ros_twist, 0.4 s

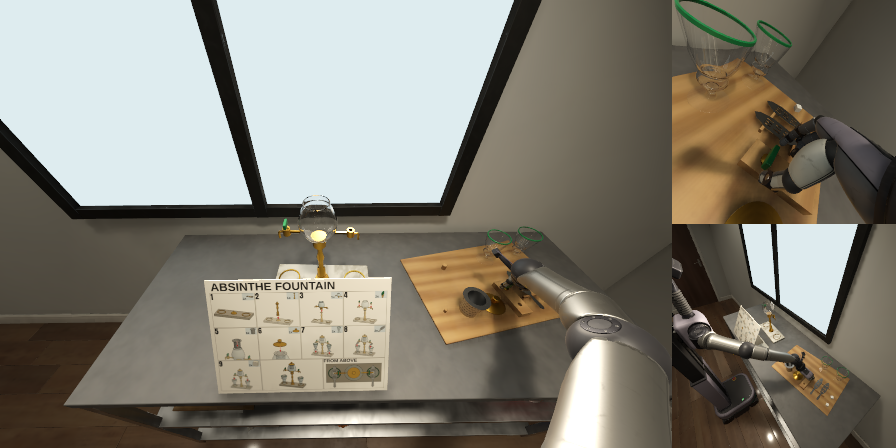R 557 -576 56, 25 5 -97, 19 -98 0, 27, tips 13 12 105, 13 67 106, 5 37 62, -8 34 55. Base. Head 0 41. Camera 136 -3 688, 76 0 -66, 0 -100 0

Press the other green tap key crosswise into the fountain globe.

twist: {linear: {x: 0.003, y: -0.002, z: -0.005}, angular: {x: 0.00, y: 0.00, z: 0.00}}
gripper: {position: 0.024}
thumb: {thumb_x: 0.000, thumb_y: 0.010, thumb_z: 0.000}
index: {index_x: 0.000, index_y: -0.010, index_z: 0.000}
middle: {middle_x: 0.000, middle_y: 0.000, middle_z: 0.000}
ring: {ring_x: 0.000, ring_y: 0.000, ring_z: 0.000}
cmd_vel: {linear: {x: 0.000, y: 0.000}, angular: {z: 0.000}}
head: {pan: 0.00, tilt: 0.00}
